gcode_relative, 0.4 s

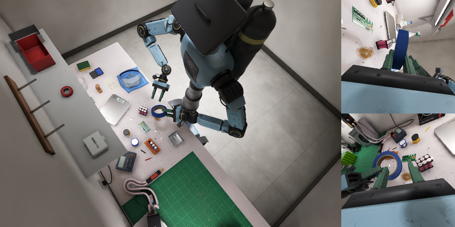R 259 -84 932, 66 59 -46, 49 -81 -32, 52. L 252 21 903, 71 -66 -23, -11 -44 89, 25. Camera 585 512 2213, -26 -32 -91, -88 47 8

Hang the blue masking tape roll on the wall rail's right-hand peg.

T1 G91 G1 X25.7 Y27.5 Z-27.6 A0.1 B-0.5 C-0.3 S52.2
T2 G91 G1 X0.0 Y0.0 Z0.0 A0.0 B0.0 C0.0 S18.8
